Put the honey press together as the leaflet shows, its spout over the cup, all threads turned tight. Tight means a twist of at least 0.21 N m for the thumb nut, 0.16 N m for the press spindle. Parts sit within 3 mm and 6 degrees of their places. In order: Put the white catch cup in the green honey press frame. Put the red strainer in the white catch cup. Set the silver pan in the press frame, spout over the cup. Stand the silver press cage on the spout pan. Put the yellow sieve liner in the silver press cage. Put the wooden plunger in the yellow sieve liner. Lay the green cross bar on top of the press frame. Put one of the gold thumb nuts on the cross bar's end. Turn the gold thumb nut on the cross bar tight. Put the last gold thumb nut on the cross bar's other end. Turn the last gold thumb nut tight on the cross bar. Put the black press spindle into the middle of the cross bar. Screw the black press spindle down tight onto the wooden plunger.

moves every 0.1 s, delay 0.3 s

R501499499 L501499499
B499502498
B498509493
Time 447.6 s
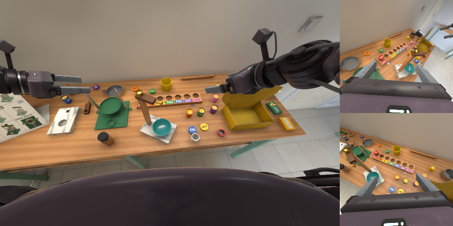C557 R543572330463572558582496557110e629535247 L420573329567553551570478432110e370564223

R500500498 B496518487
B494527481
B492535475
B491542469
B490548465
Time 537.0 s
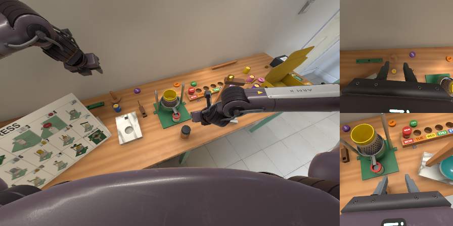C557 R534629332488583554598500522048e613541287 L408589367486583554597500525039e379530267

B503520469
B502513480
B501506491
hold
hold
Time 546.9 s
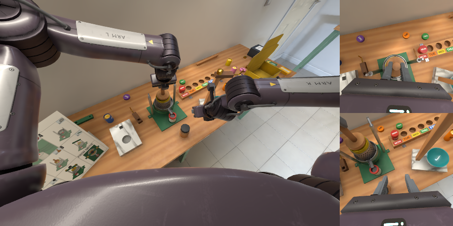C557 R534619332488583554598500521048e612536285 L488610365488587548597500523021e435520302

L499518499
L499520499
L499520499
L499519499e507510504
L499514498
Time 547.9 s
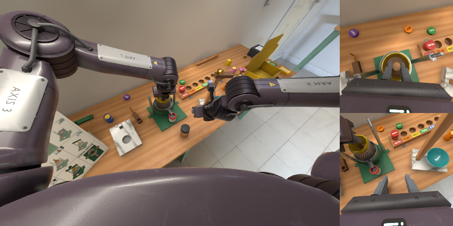C557 R534619332488583554598500521048e612536285 L488627364488586549597500523021e437529306

hold
hold
L499501498500500500510
hold
hold
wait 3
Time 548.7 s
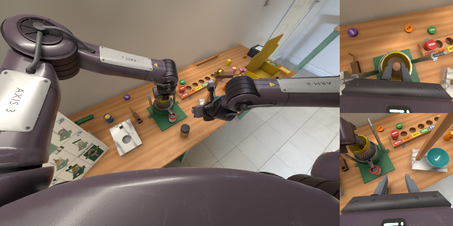C557 R534619332488583554598500521048e612536285 L488629364488586549597500523028e437530306

L499498499
hold
hold
hold
L499492498
L497483498499499500517
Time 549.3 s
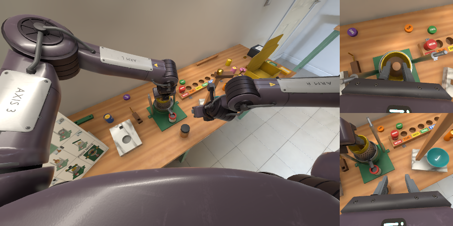C557 R534619332488583554598500521048e612536285 L488629364488586549597500523031e437530306

L489474502498495499500
L479468507498491499500
L468471513497485498500
L459476518495481497500
L454481516495479497500
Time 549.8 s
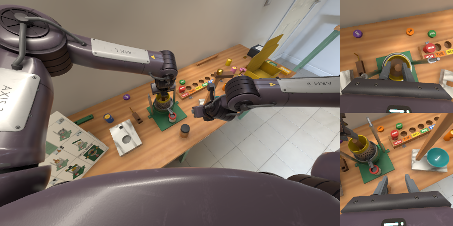C557 R534619332488583554598500521048e612536285 L483618366485587546595500530031e434525304

L451485512495478497500e489498497
L449492504496478496500e487495495
L448499497497479495500e482495494
L448506490498480495500e474501493
L449511486498481495500
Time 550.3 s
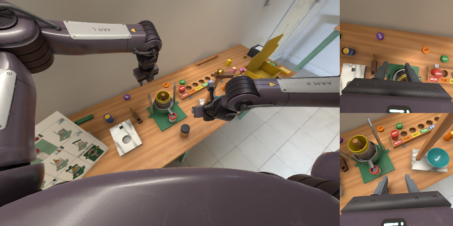C557 R534619332488583554598500521048e613536285 L458609373476592530576499565048e426522301

L450514484498482495500
L451514484498482495500
L452513484498481495500
L452513484499481496500
L452514484499482496500e476509487
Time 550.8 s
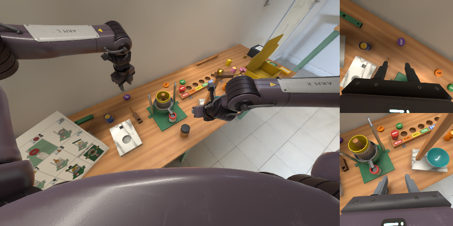C557 R534619332488583554598500521048e613536285 L431615367477596517547496588048e408525296

L452514484498482495500e479508487
L452512484498482495500
L452513484498482495500
L453514484499482495500
L454515483499482495500
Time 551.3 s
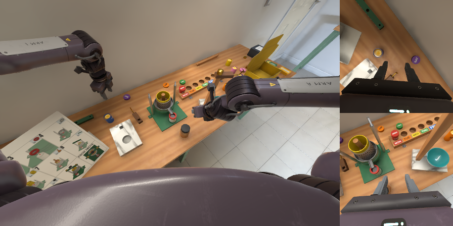C557 R535619332488583554598500521048e613537285 L404623358481598507513496599048e394530287

L455516483499483496500
L457518482499484496500
L458520482500484496500
L459522481501485496500
L460523479501486496500
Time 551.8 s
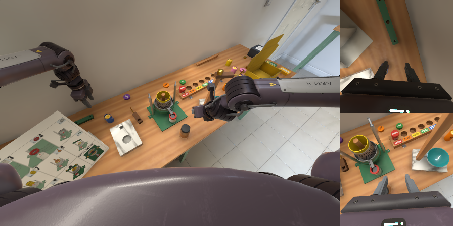C557 R535619332488583554598500521048e613537285 L379632349490599499479499598048e385538280

L461524479501486497500
L464524480501487497500
L468523481501489497500e498521498
L476517486501492499500e500518499
L486511490501494500500
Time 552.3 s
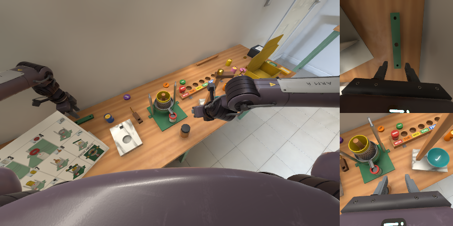C557 R535619332488583554598500521048e613537285 L356646339498600499453500588048e380547274

L495503495
hold
hold
hold
L501499499
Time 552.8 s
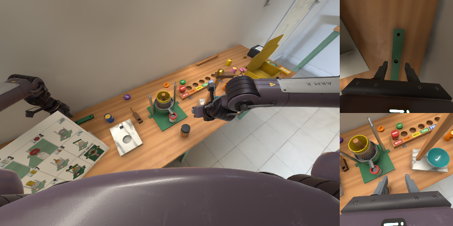C557 R535619332488583554598500521048e613537285 L349652335500600500445500583048e379551273

hold
L502499499
L504499499
hold
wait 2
L501503499
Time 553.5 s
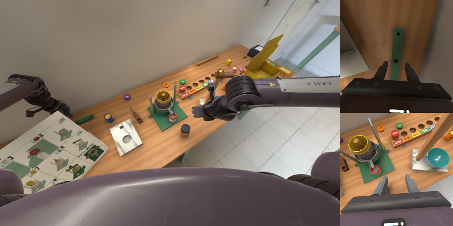C557 R535619332488583554598500521048e613537285 L349652335499600500445500583048e379551272

L501509499
L501516499
L501520499
L501517499
L501512499
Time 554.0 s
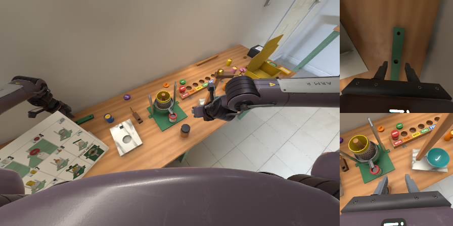C557 R535619332488583554598500521048e613537285 L349656335499600500445500583048e380554274

L502505498
hold
hold
L501499499500500500492
L501499499
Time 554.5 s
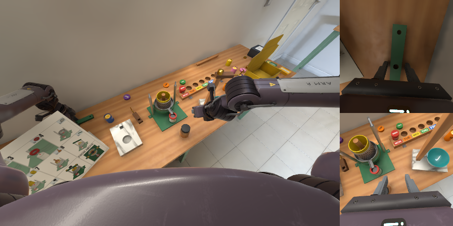C557 R535619332488583554598500521048e613537285 L349662335499600500445500583048e382557276

hold
hold
hold
L501498498500500500492
hold
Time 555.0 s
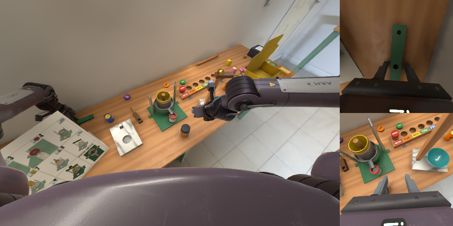C557 R535619332488583554598500521048e613537285 L349663335500600500445500583041e382557276

L502499499500500500492
hold
L502499499501500500492
hold
hold
